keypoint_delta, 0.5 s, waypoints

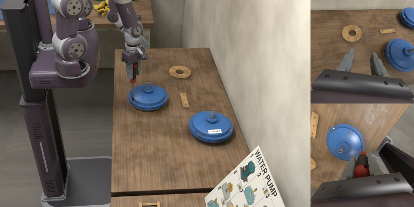R -77 880 1355, 0 100 0, -71 0 -70, 33. L -35 911 1656, 70 69 -19, -26 0 -97, 48. Base. Camera 1080, 1 61 79, 100 -2 0

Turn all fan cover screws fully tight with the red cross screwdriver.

R499505501478499504524499496 L500500500
